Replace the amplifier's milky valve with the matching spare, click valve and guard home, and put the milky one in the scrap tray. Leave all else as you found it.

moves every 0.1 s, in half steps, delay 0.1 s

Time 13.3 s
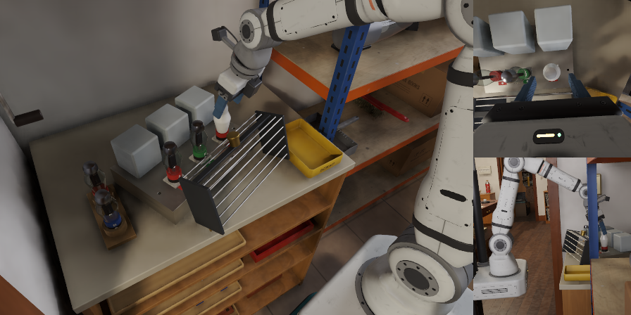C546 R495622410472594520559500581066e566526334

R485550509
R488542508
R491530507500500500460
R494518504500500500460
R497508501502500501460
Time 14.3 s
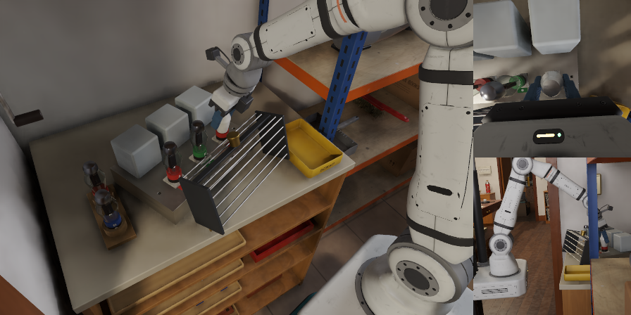C546 R491634412472594520559500581042e559529341

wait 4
R500488500
R500476500
R502458501
R506442501500502500500
R525432509497506497500
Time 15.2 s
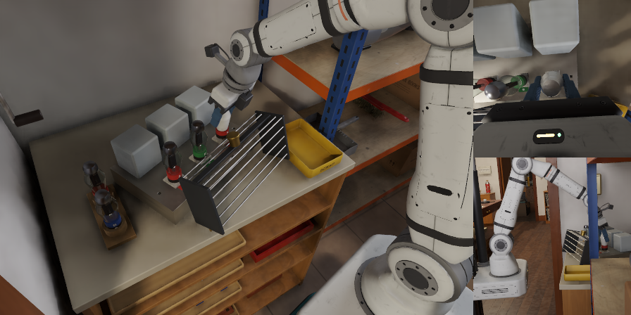C546 R492628412472594520559500581042e562528338

R543426521490510493500
R557416529487512490500
R565418531485514489500
R578438532484518487500
R593462532482520486500
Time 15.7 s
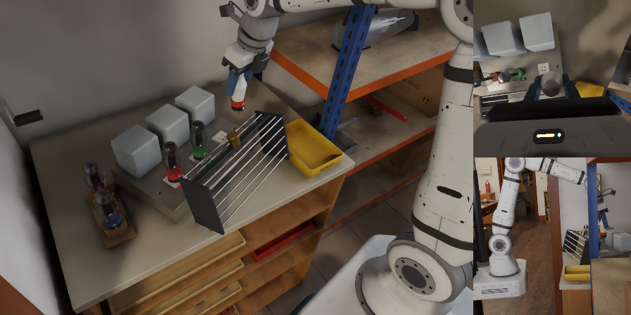C546 R503610417480597514566503575042e566526337

R602498527481520483500
R603528514479520482500
R595556498479522482500
R587572481479522482500
R579582469479522482500
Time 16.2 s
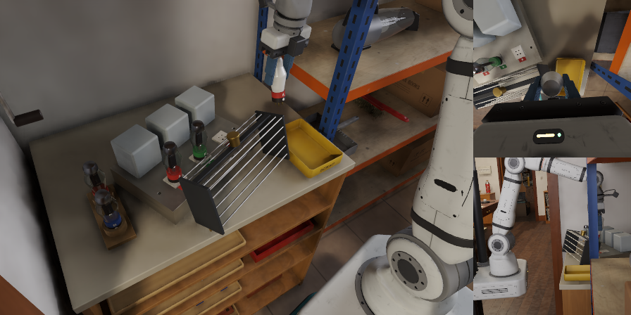C546 R528611422494600500579505561042e569527341

R573582466479522482500
R570580465481522483500
R567576466480520485500
R554562471483516488500
R539544480489512491500
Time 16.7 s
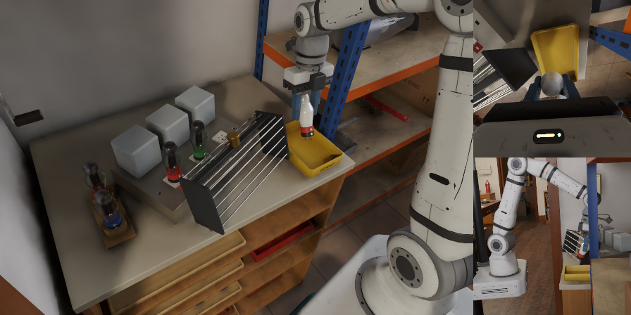C546 R547632413507598482590502544042e570529348

R520522489
R508506497499502497500
hold
hold
hold
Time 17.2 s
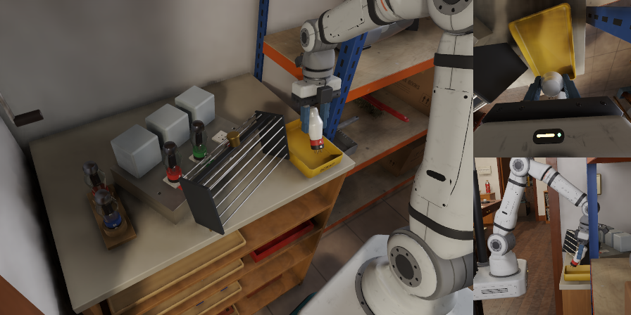C546 R552638411510597476592500539042e570530351

hold
hold
R497524497
R496548494
R496554500
R494544508
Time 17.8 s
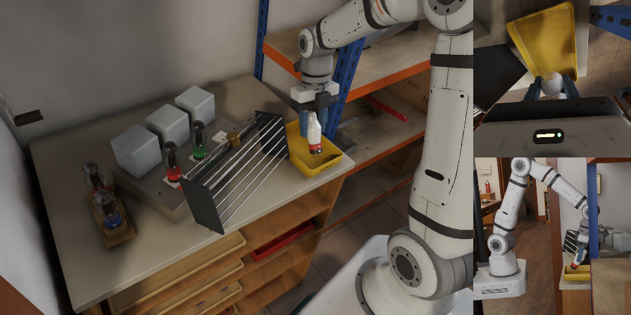C546 R552643410510597476592500539042e569531353

R491538516
R489536521
R490536522
R492536518
R494534515
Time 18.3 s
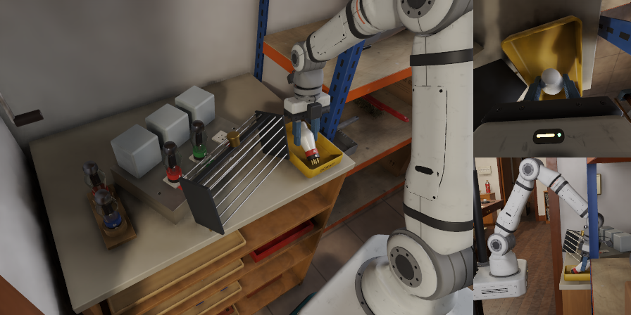C546 R549653414510596476592500539042e566536362

R495526511
R498514506
hold
hold
hold
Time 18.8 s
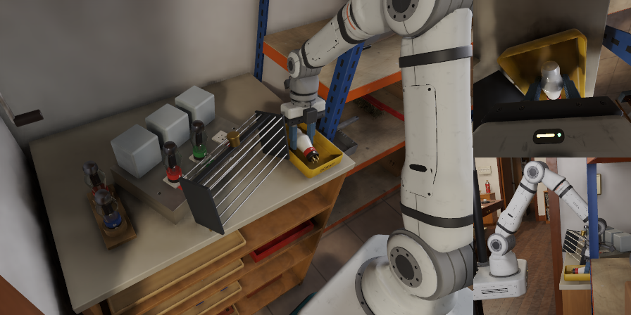C546 R548658417510596476592500539042e564539366

R500502500500500500514
R500502500500500500511
hold
R500500500
hold
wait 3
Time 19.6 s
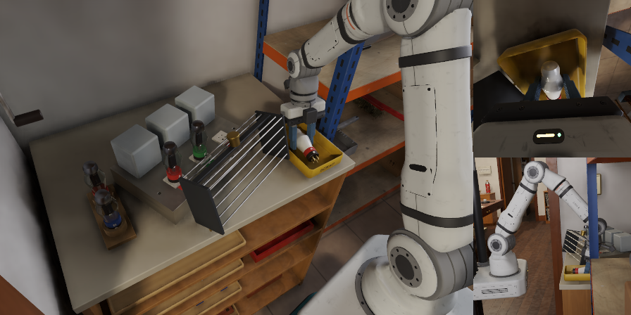C546 R548658417510596476592500539047e564539366

hold
hold
hold
hold
hold
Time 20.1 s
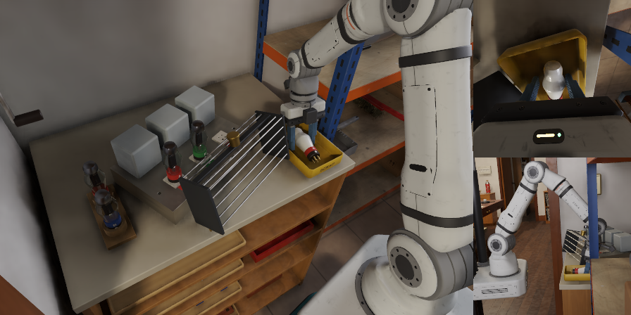C546 R548658417510596476592500539053e564539366

hold
hold
hold
hold
R500470500
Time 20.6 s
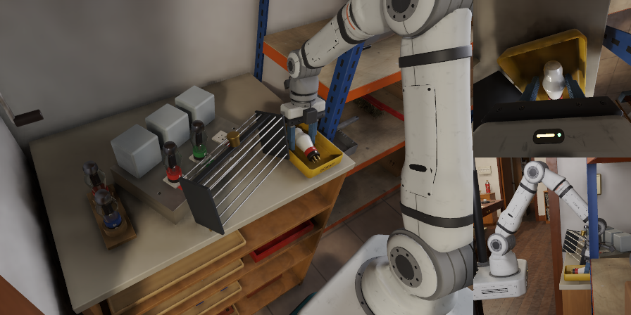C546 R548658417510596476592500539053e564539366

R499438502500500500513
R489410506
R479400513
R469394517
R464394517
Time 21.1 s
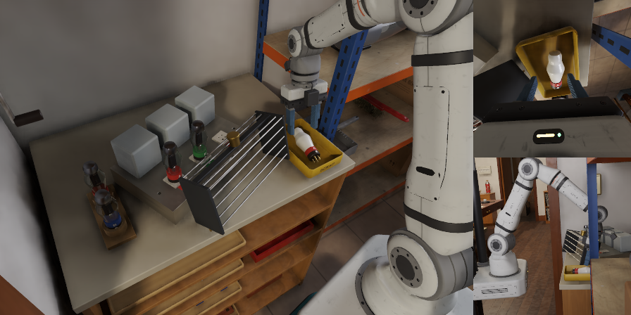C546 R546642418510597476592500539066e566534359

R453400508
R440410498501498503500
R424430480505488509500
R412452466511478514500
R407474453515474515500
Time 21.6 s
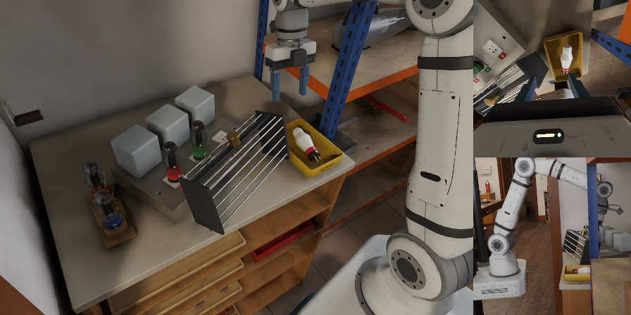C546 R532618419509597478591501542066e565531352

R404486445514474517500
R404494441514476517500
R402496440513476516500
R402496440513476516500
R402496440513474516500
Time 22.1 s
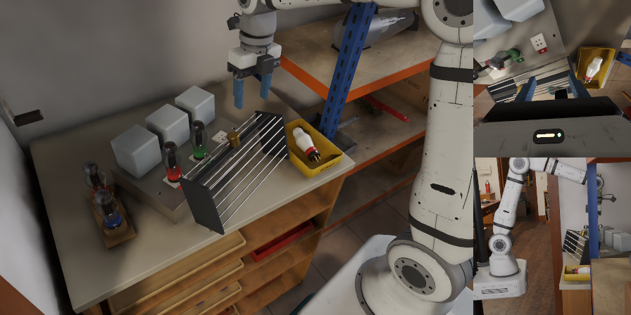C546 R505614403497600493577506564066e562527338

R404494441514474517500
R402494440514476517500
R402494440513476516500
R402496440513476516500
R402494440513476516500
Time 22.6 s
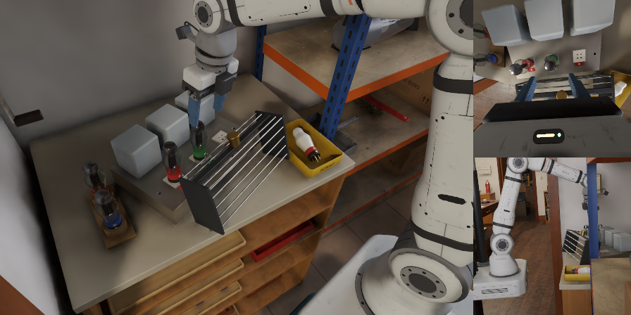C546 R482612389485599503561507579066e560527332

R402494440513476516500
R402496440514476517500
R401500442514476517500
R398506445514474517500
R396520453513476515500
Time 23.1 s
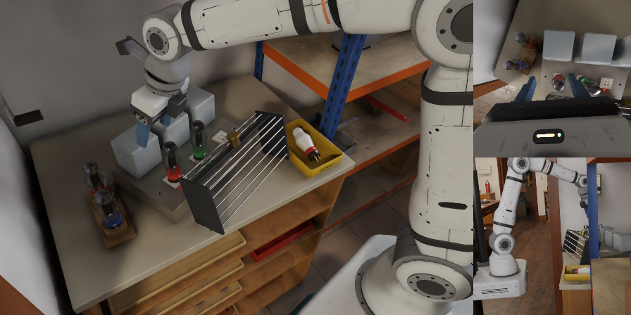C546 R456611373470595510542503591066e553528329

R402540464509484510500
R410552476
R430552489
R453542497
R478524499
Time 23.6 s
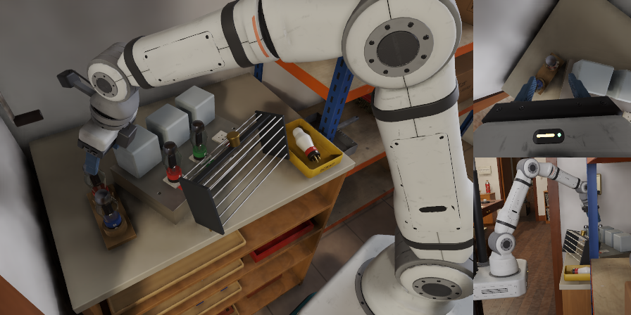C546 R432621365463592512530500595066e537535330

hold
hold
hold
hold
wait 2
R491520507
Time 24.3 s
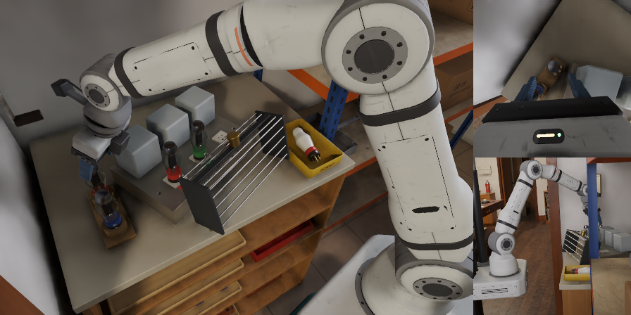C546 R430624365462592512530500595066e534536330

R481542514
R473562517
R473564512
R477554507
R482540505500500500460
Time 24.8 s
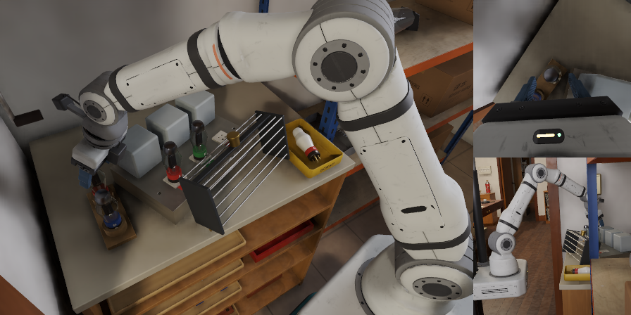C546 R425635368462592512530500595066e527542333

R490522502500500500460
R497508501500500500460
R500502500500500500460
R500500500500500500460
R500500500500500500490
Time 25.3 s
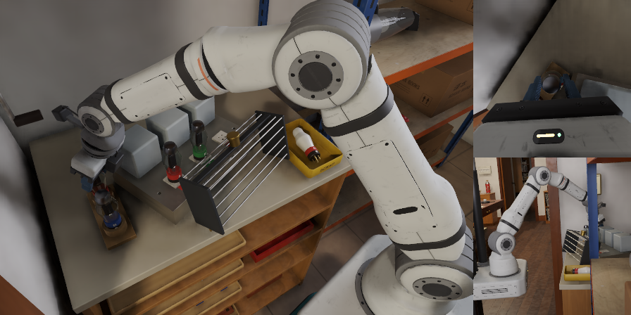C546 R422641368462592512530500595043e523545335

R500500500500500500490
R500500500500500500490
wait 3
R500480500
R503458499
R516434494501496503500
R532422488502492501500
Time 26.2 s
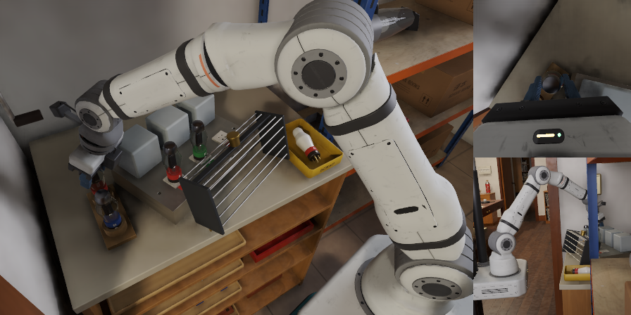C546 R422637368462592512530500595042e524543334

R551414478500490500500
R563412475498488499500
R572412481498484499500
R576416496500482500500
R577428523500484500500
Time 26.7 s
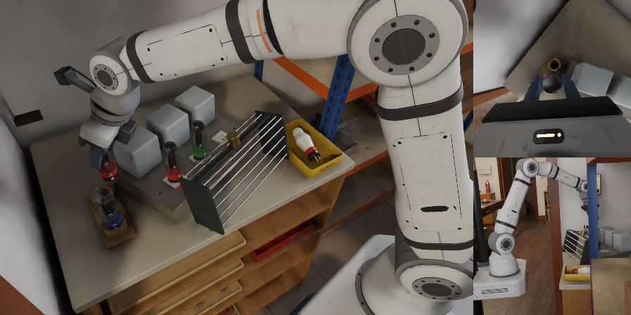C546 R436615364461592508521500598042e542532329

R577440549501484498500
R568460575501484498500
R560474592500486500500
R555482600500488500500
R555484600501488498500
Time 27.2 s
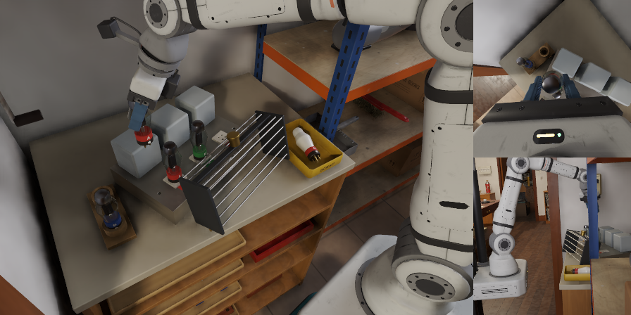C546 R454602377460592502506500600042e556527330

R555492598501486498500
R558498597500486500500
R567516586500488500500
R576536570502490501500
R579558550503492499500
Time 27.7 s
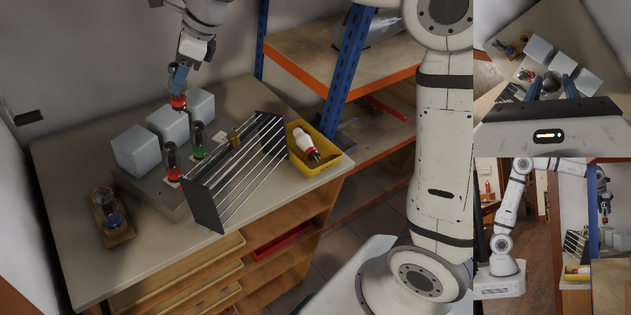C546 R470601402460592497494501600042e557529339

R579572534501494498500
R574582519501494498500
R568582514
R544572508500498500500
R520558504
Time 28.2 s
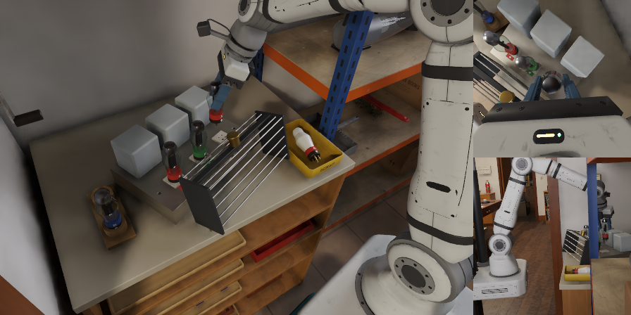C546 R489619411460592495488500599042e562529344

R504532500
R501510498
hold
hold
hold
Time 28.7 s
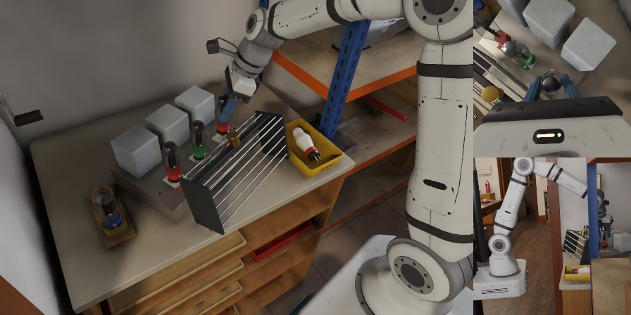C546 R492627411460592495488500599042e561530346

R500498500
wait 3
R500500500
R500502500500502500500
R498504499500504500500
R499504497500504500500
R499504497500504500500
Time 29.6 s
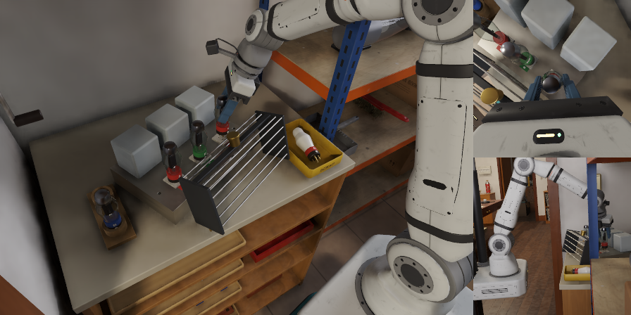C546 R491628411460592495489500599042e561530346

R500504500
R500508500
R500510500
R500510500
R501510498
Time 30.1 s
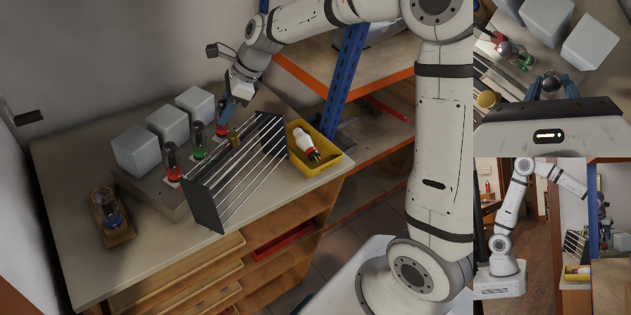C546 R491630411460592496491500600042e560530346

R500514500
R500516500
R500516500
R500520500
R500522500
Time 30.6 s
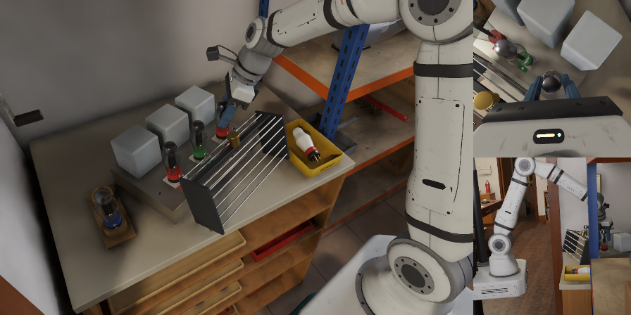C546 R491631411459591496491500600042e560530347

R500522500
R500522500
R500500500
hold
hold
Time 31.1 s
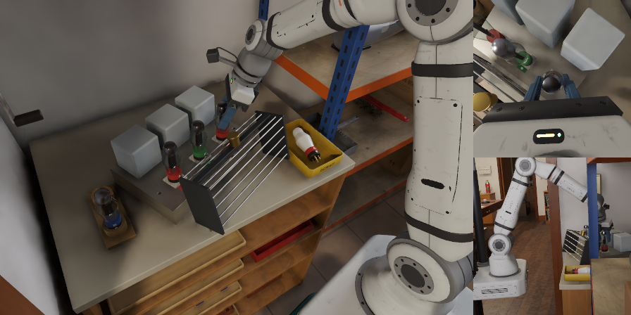C546 R491632411460591496491501600042e560531347

R500500500502500501500
hold
hold
R501498498500498500500
R501496498
hold
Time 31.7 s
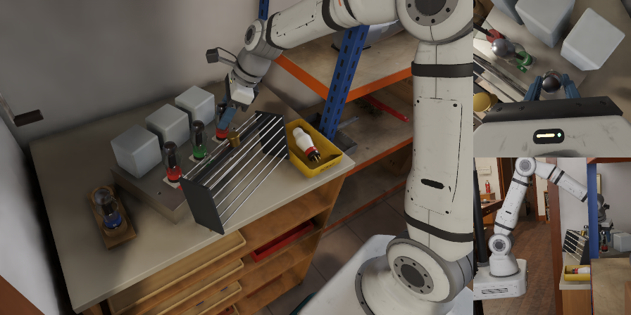C546 R491632411460592497492500600042e560531347

hold
hold
R500498500500500500500
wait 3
R501500498500500500515
R501500498500500500511
hold
hold
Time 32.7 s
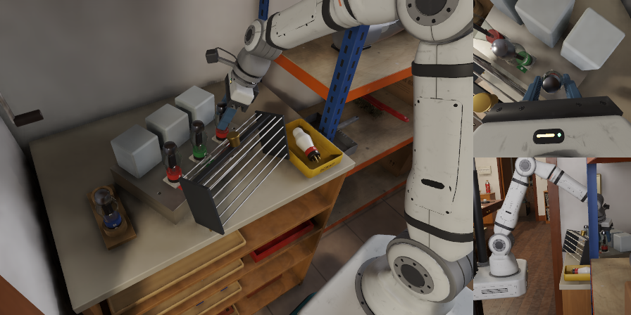C546 R491632411460592497492500600049e560531347

hold
hold
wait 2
R513470501500498500505
R523444501500500500500
R531434498500508496500
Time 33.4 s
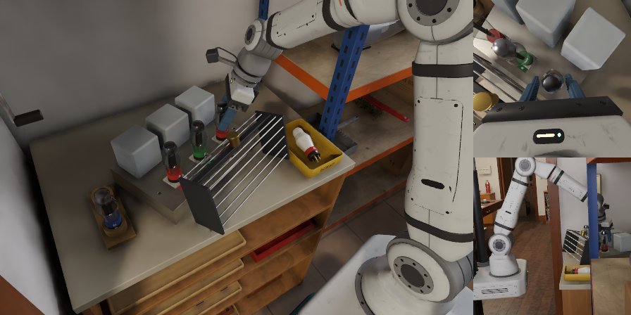C546 R492631411460592496491500600054e561530346

R531448494498518490494
R526462491495526487500
R523472486494532484500
R520478480495534482500
R515482471496534483500
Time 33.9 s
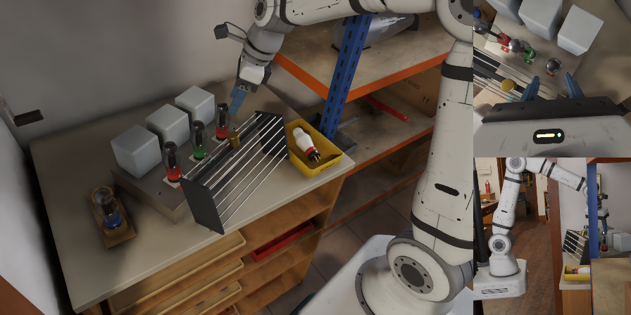C546 R500618409468595500509503600052e566527338

R508484462496534483500
R502488451495534482500
R500490445494532484500
R498492445494532484500
R496492444494534484500
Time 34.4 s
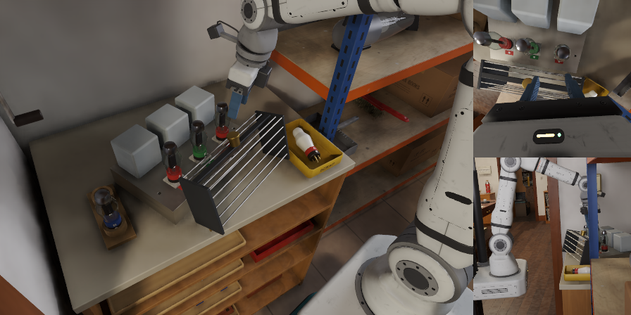C546 R501614399484599504539503592052e569525330

R495492446496532485500
R494494449496520489500
R491496455498510495500
R495498472
hold
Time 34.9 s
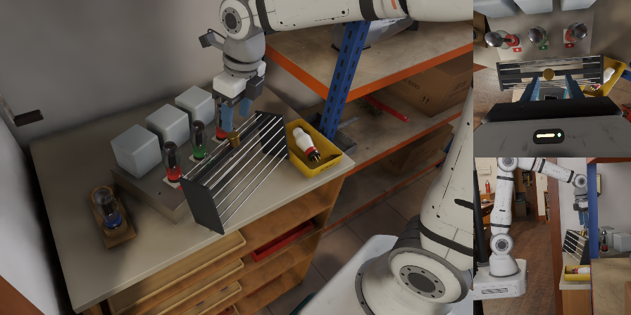C546 R500612385495600504559500581052e569524326

hold
hold
R498500499
hold
hold
hold
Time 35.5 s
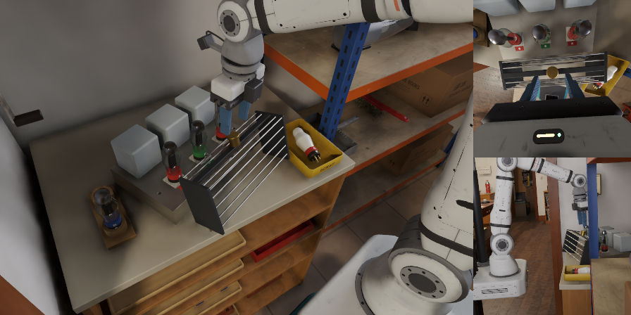C546 R500612384495600504559500581052e570524325

R499526502
R497552503
R497560503
R497548501500500500460
R500528500500500500460
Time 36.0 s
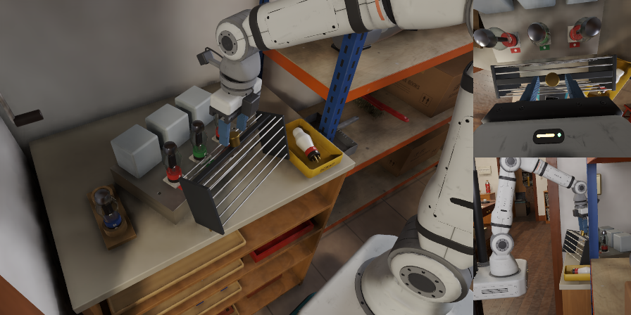C546 R499622384495600503559500581052e567525327

R499512502500500500460
R499502502500500500460
R500500500500500500466
hold
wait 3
R509498493506500507500
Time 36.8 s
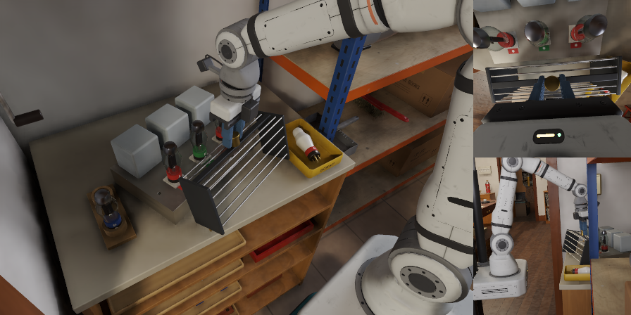C546 R499625384495600503559500581029e565525329

R517494486510500513500
R526492481513500516500
R525494483512500518500
R525494483512500518500
R525492483513500516500
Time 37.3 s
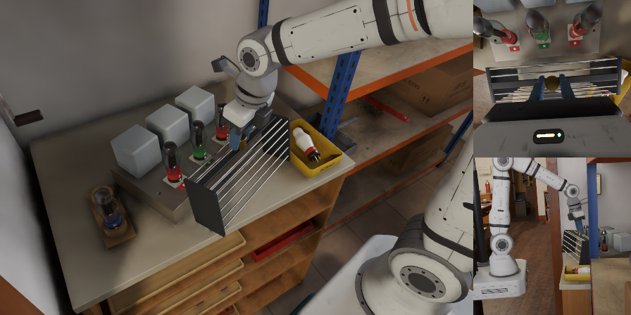C546 R503623381484598512559500581029e575523321

R522482485511502516500
R516466489508500512500
R504432495506500507500
R490404502
R470392509500500500500
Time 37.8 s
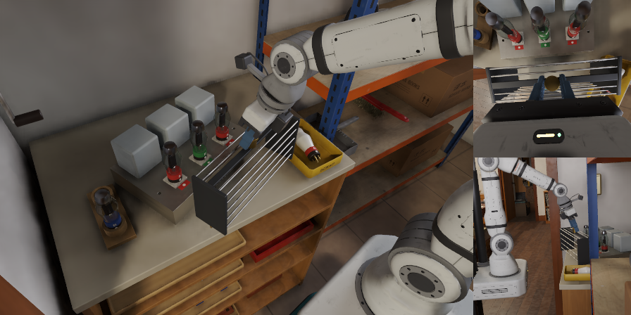C546 R507616378473594520559500581029e587523310

R456394516
R446398520
R443402521
R435412529
R426428540
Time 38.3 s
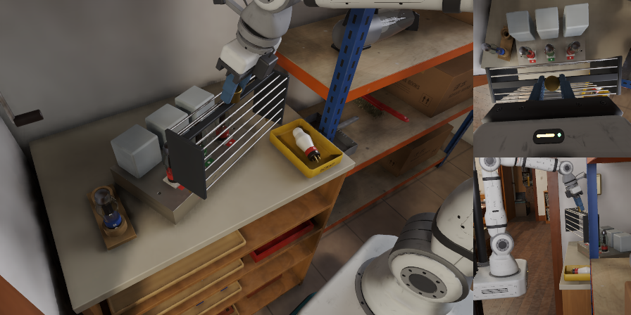C546 R497589382473594520559500581029e584523313

R419462552
R421498555
R450548539
R481586518
R501598503
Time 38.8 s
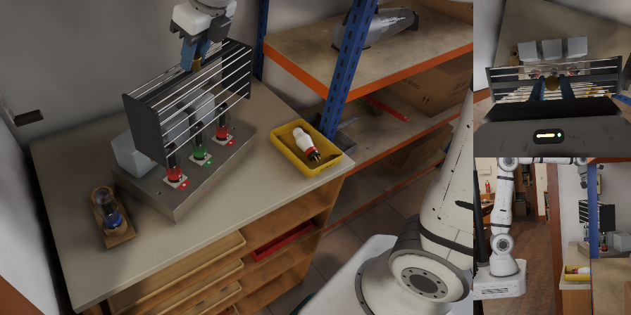C546 R478584394473594520559500581029e568524325

R504590500
R503572499
R503552497
R503526497
hold
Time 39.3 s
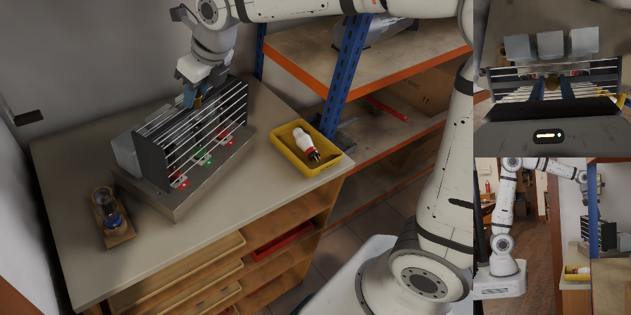C546 R478606394473594520559500581029e565525328

hold
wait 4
R501498498
R501502498
R501506498
R502508501
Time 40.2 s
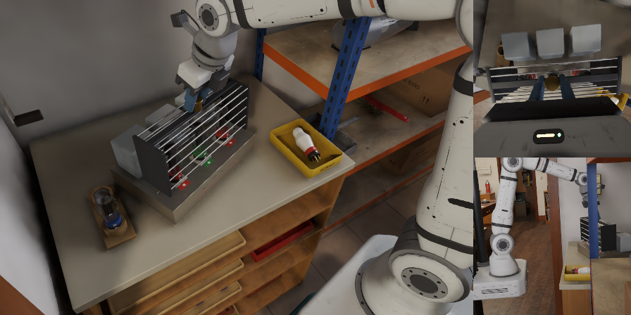C546 R478607394473594520559500581029e565525328

R502508501
R503508499
R501508498
R501508498
R500508500
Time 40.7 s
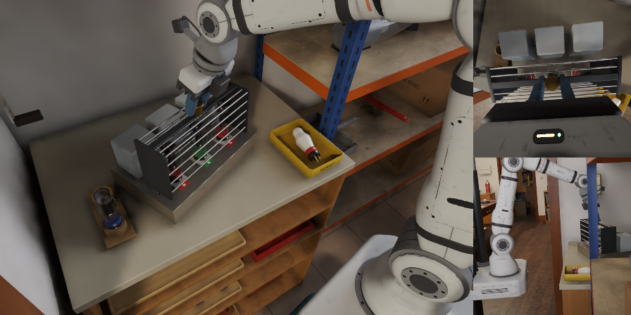C546 R478610394473594520559500581029e564525329

R500508500
R500506500
R503510499
R503514499
R503516499
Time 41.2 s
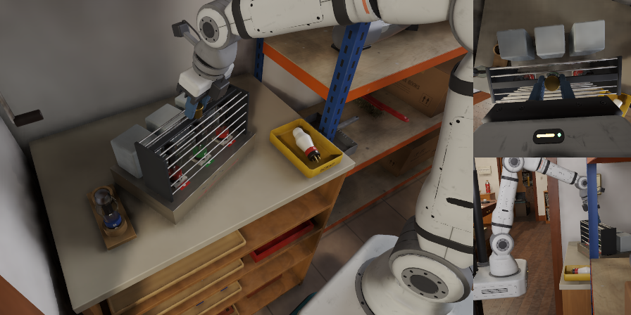C546 R478612394472594520559500581029e563525329

R503520499
R500498500500500500500
R503498499499500497500
hold
hold
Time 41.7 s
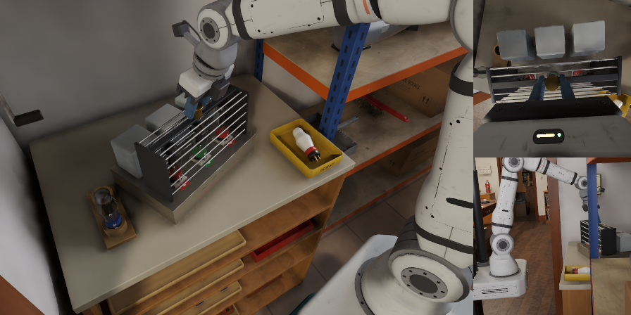C546 R478612394472594520559500581029e564525329

R502498501500500500500
hold
R503498499
R503496499
R503494499
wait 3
R503496499500500500514
R503496499500500500511
hold
hold
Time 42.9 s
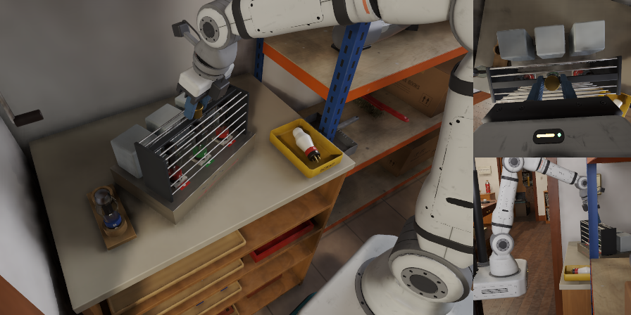C546 R478611394472594520559500581038e564525329

hold
hold
R503492497498500499540
R510470491498500499540
R526454481500500500540
R548452464502500501540
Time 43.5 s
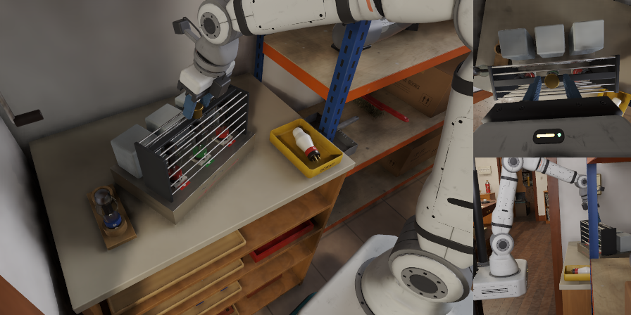C546 R479609393473594519559500581049e565525328

R566458453500500500540
R576464446501500498540
R579468445501500498534
R576472446
R569474452498500499500
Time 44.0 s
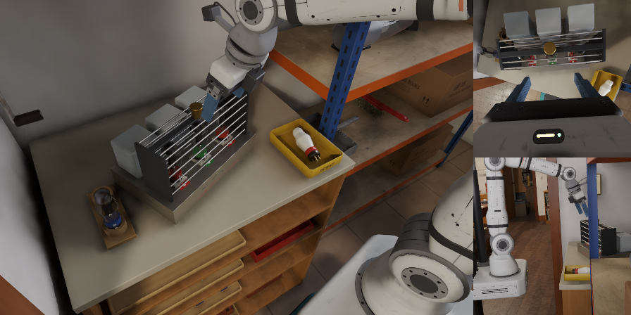C546 R495598381473594521559499581094e583522314

R554480462
R535488476
R516496489
hold
hold
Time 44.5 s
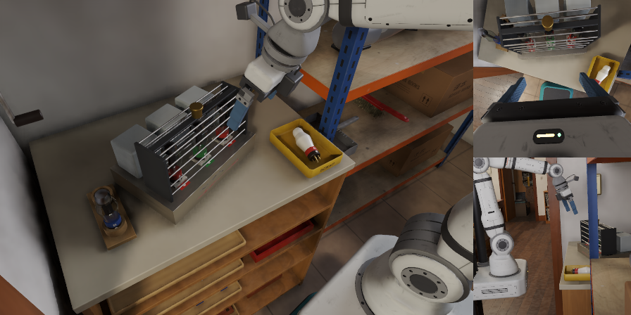C546 R508594373473594520559500581110e595524304

hold
hold
hold
hold
hold
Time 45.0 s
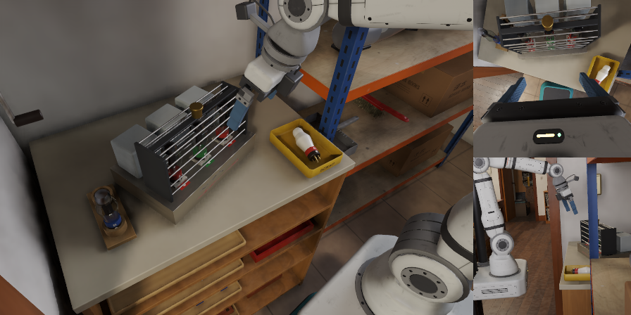C546 R507594373473594520559500581110e595524304

hold
hold
hold
